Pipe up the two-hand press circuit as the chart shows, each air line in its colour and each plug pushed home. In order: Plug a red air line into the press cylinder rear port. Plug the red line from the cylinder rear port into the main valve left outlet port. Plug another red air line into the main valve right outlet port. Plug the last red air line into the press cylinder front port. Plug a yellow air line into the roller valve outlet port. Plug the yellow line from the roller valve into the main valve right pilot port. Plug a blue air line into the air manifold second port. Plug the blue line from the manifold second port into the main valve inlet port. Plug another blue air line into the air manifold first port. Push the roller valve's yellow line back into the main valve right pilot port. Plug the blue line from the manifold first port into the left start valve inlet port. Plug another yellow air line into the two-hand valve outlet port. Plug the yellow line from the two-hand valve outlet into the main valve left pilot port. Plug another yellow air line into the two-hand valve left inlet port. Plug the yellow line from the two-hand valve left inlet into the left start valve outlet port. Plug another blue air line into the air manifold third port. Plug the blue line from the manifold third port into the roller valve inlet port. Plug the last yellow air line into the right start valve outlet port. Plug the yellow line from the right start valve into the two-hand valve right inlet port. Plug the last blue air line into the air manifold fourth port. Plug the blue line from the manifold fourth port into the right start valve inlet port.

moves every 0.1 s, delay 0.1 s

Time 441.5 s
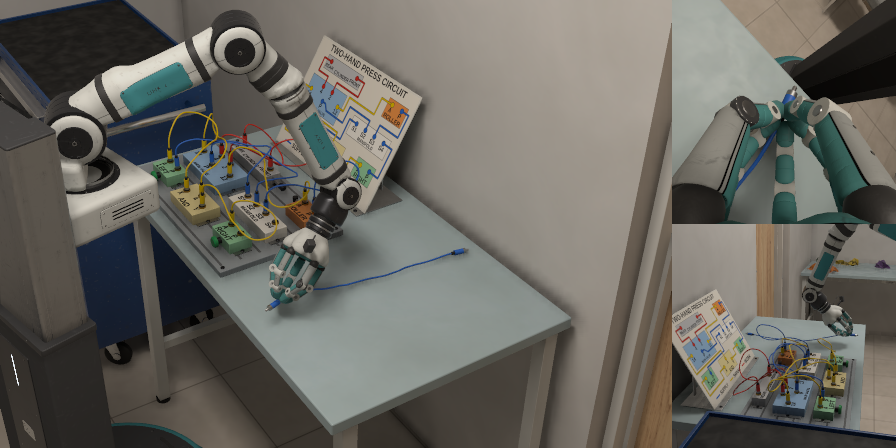C534 R473824664451571449447522582006t500489646i509497646m507509647r494510646l490496646e454691687

hold
hold
hold
R497486513498498495500
R494471527495497489500
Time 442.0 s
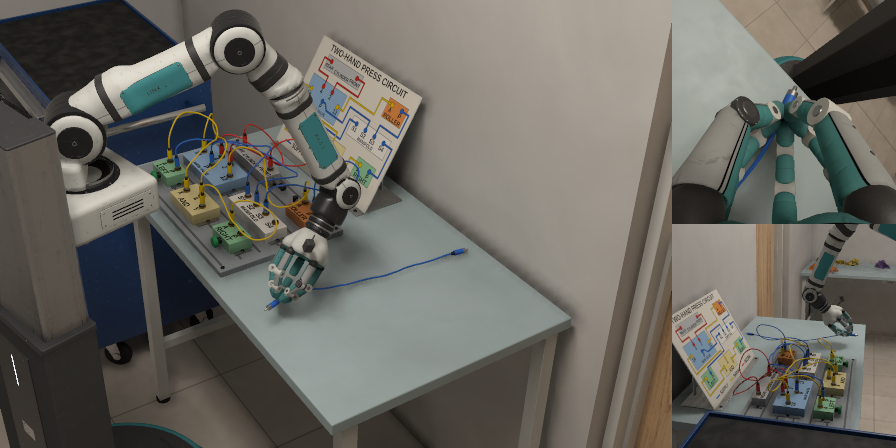C534 R473822666453571448447524581006t500489647i509497646m507509646r494510646l490496647e453688688

R492462537490500480500
R491460540488503472500
R491460539490506467500
R492463535494508465500
R493466533498510465500
